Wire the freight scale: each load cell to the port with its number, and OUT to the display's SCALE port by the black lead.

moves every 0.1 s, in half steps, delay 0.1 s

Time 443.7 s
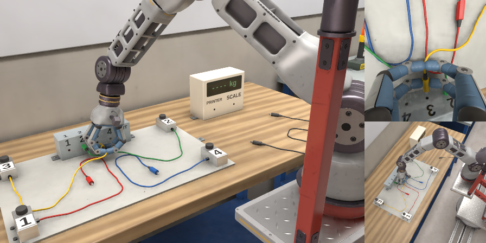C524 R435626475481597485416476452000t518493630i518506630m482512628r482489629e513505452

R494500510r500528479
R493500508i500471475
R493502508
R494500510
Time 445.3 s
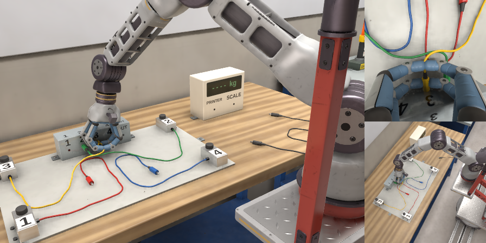C524 R432626480481597484417476450000t518494630i518505630m482512629r482489629e511509455

Rm500472479
hold
R499498503
hold
R501496502
R502496499
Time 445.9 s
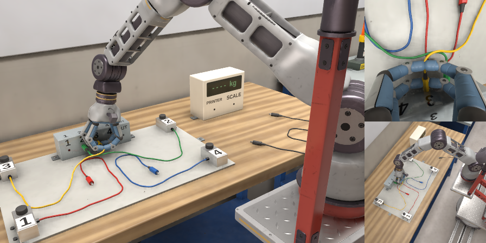C524 R432626480481597484417476450000t518494630i518505630m482512629r482489629e511509455

hold
R502498499
hold
hold
R500500500
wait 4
Rt501513489i500478482m500478485r500522485
Rt500500496i500496494m500492495r500507495
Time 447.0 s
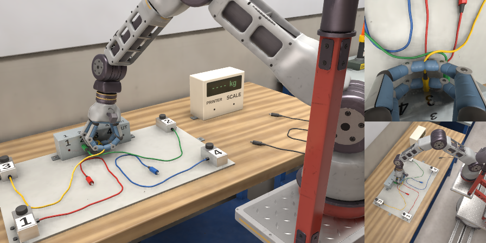C524 R432626480481597484417476450000t518494630i518505630m482512629r482489629e511508455

Rt500489500i500511500m500505501r500494501
Rt500487501i500515501m500508501r500491501
Rt500487503i500516502m500508502r500491502
Rt500494501i500509501
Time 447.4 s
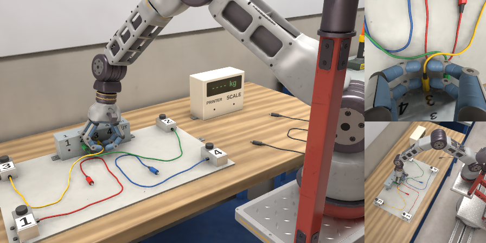C524 R432626480481597484417476450015t518483630i518515630m482517630r482484630e511508454

Rt500499501i500503501m500502501r500498501
R500498500t500501500i500499500r500501500
R502490499m500499500
R506478499
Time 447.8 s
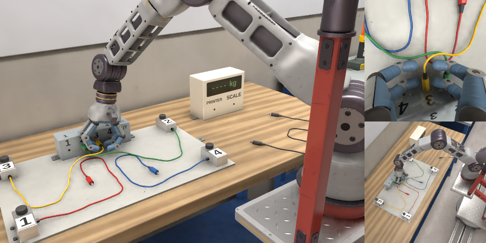C524 R432625480481597484417476450023t518480631i518520631m482520631r482480631e511508454

R513462495t500501500
R520452491
R523454487
R520462487
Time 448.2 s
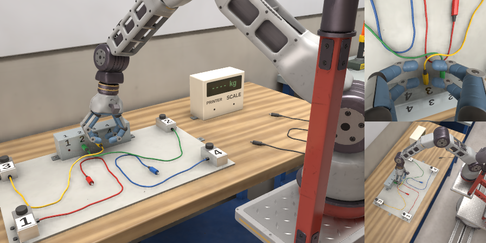C524 R436617478481597485417476450022t518481631i518519631m482519631r482481631e515503453

R513478490500500500500
hold
R500500500
hold
R499500498
R497502486503500496500
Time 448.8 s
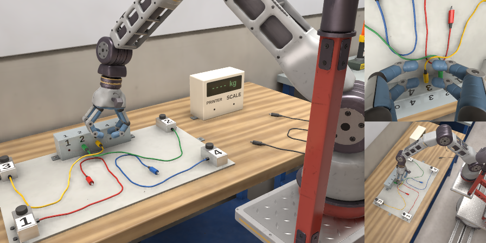C524 R438613477481597485417476450022t518481631i518519631m482519631r482481631e518499450

R491502468506498494500
R484504447509498491500
R478506432511498487500
R475510418513496486500
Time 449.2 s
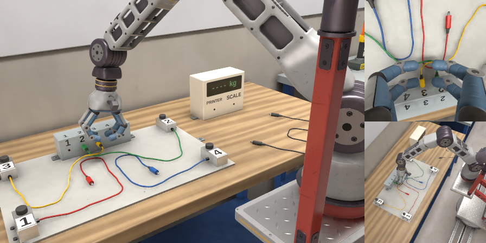C524 R436614469486598489416483449022t518481631i518519631m482519631r482481631e515499444

R473512414515496485500
R477520421513496486500
R480532436509496488500
R486534455505498493500
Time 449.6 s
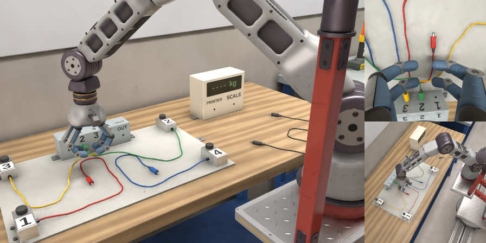C524 R431617454496600497416495445022t518481631i518519631m482519631r482481631e510502436

R491532471503500496500
R497518486502500499500
hold
hold
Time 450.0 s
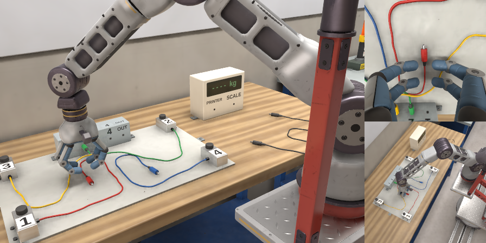C524 R429623447500600500417500445022t518481631i518519631m482519631r482481631e505506432

hold
R500510500
R500522500
R500532500
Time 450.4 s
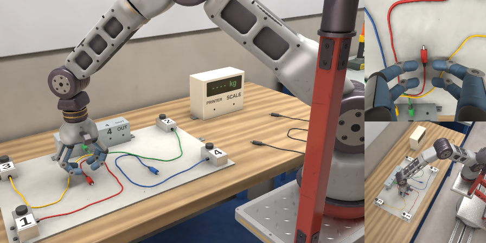C524 R429624447500600500417500445022t518481631i518519631m482519631r482481631e505506432

R500534500
R500532500
R501526502
R501514502
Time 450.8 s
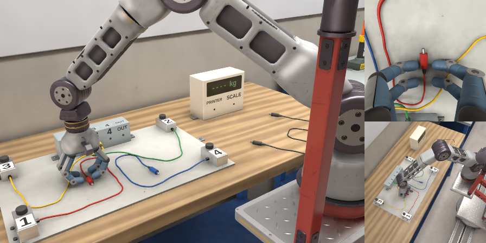C524 R429631447500600500417500445022t518481631i518519631m482519631r482481631e502509432

R500504500
Rt500501500i500498500m500498500r500502500
Rt500504500i500495500m500495500r500505500
R500502500500498500500
Rt500504500i500495500m500495500r500505500
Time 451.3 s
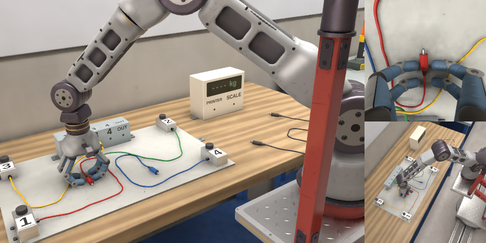C524 R429632447500600500417500444017t518483631i518517630m482517630r482484631e502510432

Rt500503500i500495500m500495500r500505500
Rt500503500i500495500m500495500r500505500
Rt500498500i500501500m500495500r500505500
Ri500501500m500495500r500505500
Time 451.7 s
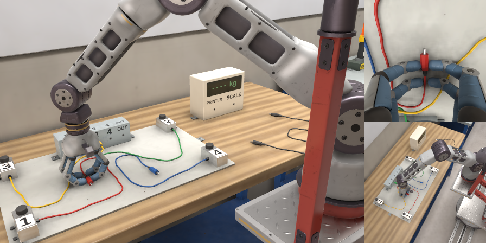C524 R429632447500600500417500444011t518486631i518513631m482512630r482488631e502510433

Rm500495500r500505500
Rm500495500r500505500
Rm500495500r500505500
Rm500494499r500506499
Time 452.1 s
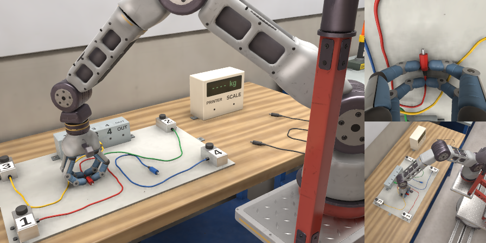C524 R429632447499600500417500444014t518484631i518514630m482508631r482492631e502510433

Rt500506498i500494497m500493496r500507496
Rt500514493i500482489m500481486r500519486
Rt500521487i500473480m500472476r500528476
Rt500521486i500472478m500470473r500530473
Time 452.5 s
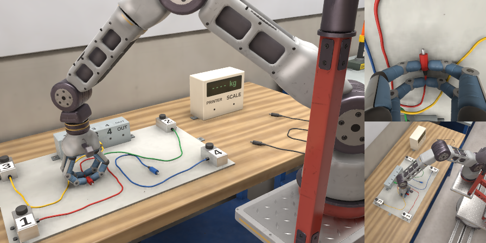C524 R429632447499600500417500444007t518488629i518511629m482506631r482493631e502510432

hold
hold
R498490501500506500500i500471478
R496478505500512500500
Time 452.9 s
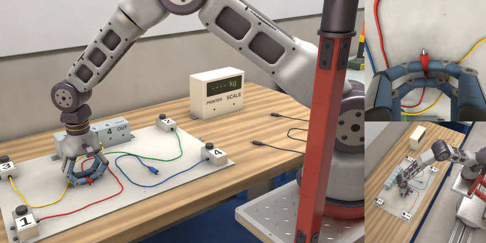C524 R429632447500600500417500444006t517489629i518512629m482506630r482494630e502510432

R493464508499524503500
R490458510499538503500
R488454511497558504500
R487458514498576505500
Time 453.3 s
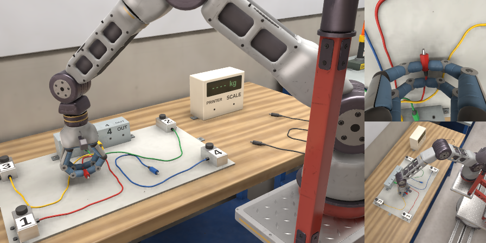C524 R428625449498600500409499459006t517489629i518512629m482506630r482494630e504507433

R489462513499594507500
R488470511499604507500
R488480511502608508500
R487488514505608509500
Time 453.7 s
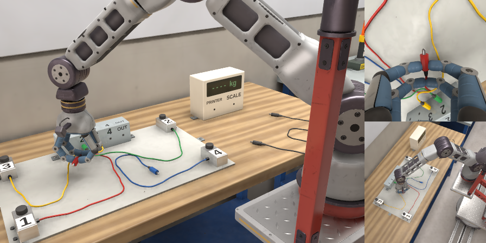C524 R425618451494600501403494522006t517489629i518512629m482506630r482494630e507504433

R486494512507610508500
R486498512507610508500
R486502512507610505500
R485502515509610504500
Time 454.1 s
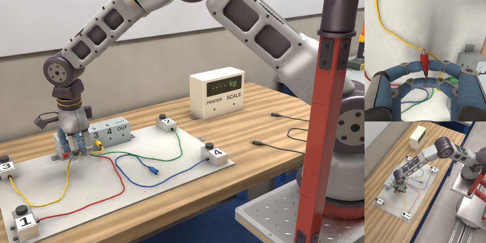C524 R422616454493599511456487589006t517489629i518512629m482506630r482494630e505506431

R483502514508610502500
R483502514510610501500
R485504513509608500500
R485506515508602498500
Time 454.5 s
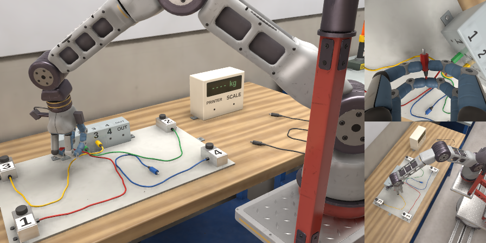C524 R419616458505598518533481592006t517489629i518512629m482506630r482494630e498514431

R489514518507588496500
R491524517505572497500
R496532514503548498500
R502538515502530499500
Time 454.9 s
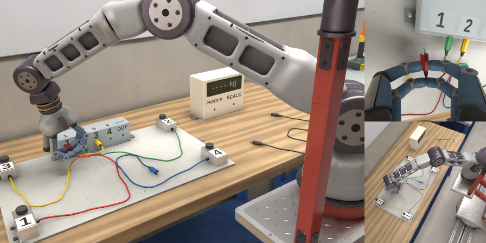C524 R417619461516597516576477561006t517489629i518512629m482506630r482494630e493523434

R502534512502516499500
R502524508502508499500
R502512503500504500500
hold
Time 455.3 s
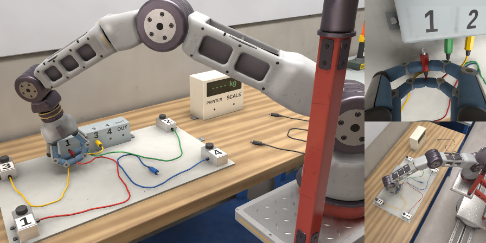C524 R418626463520597515584475548006t517489629i518512629m482506630r482494630e491529436

hold
hold
hold
R495500503
R492498507503500501500
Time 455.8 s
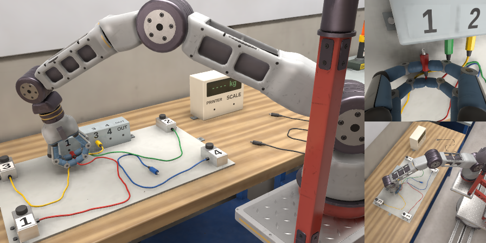C524 R418626463520597514584476548006t517489629i518512629m482506630r482494630e491529436

R493498508
R494498510
R492500511
R494500510
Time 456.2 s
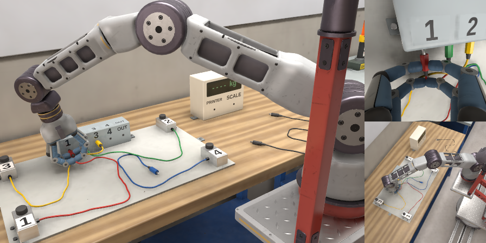C524 R417626465519597515585476548006t517489629i518512629m482506630r482494630e490530437

R494500510
R494500510
R492498511
R492498514
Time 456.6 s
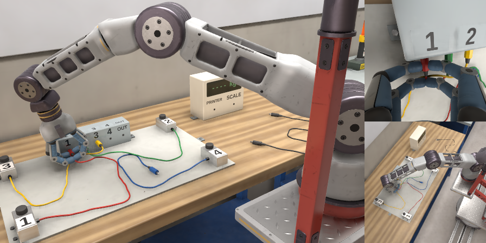C524 R416626466520597515584475548006t517489629i518512629m482506630r482494630e489532438

R490496515
R487496519
R486496519
R487496519
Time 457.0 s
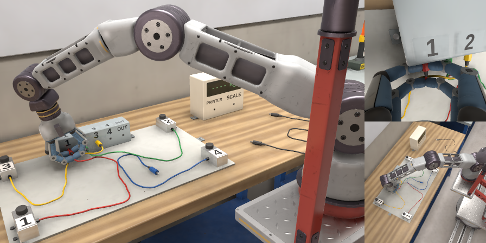C524 R414626468520597515584475547006t517490629i518512630m482506630r482494630e489534438

R500500500500500500500
R500498500
R499498503500500500500
hold
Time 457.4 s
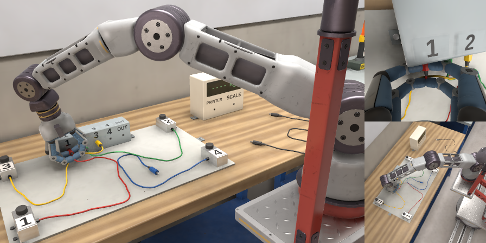C524 R415626468520597515585475547006t517490629i518512630m482506630r482494630e489534438

hold
hold
R501496502
R503496498
hold
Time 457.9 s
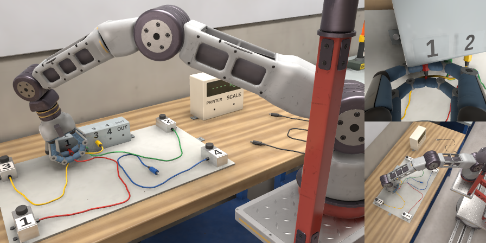C524 R415626468520597515584475547006t517489630i518512630m482506630r482494630e489533438

hold
hold
R500500500
hold
hold
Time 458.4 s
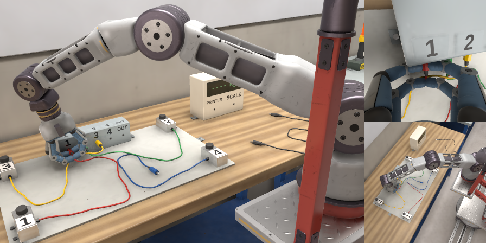C524 R415626468520597515584475548006t517489630i518512630m482506630r482494630e489533438

hold
Ri500472478m500472476r500528476
Rt501511492i500482488m500484487r500516487
Rt501499499i500498498m500503498r500497498
Rt501492501i500507500m500513500r500487500
Rt501491501i500509500m500514500r500486500
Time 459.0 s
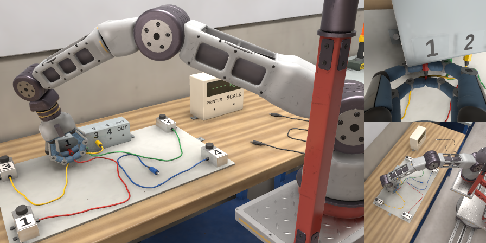C524 R415626468520597515584475547007t518488630i518512630m482507630r482493630e489533438

Rt501492501i500509501m500513501r500487501
Rt500497500i500504501m500505501r500494501
Rr500499501
R499496498t500502500i500499500m500499500
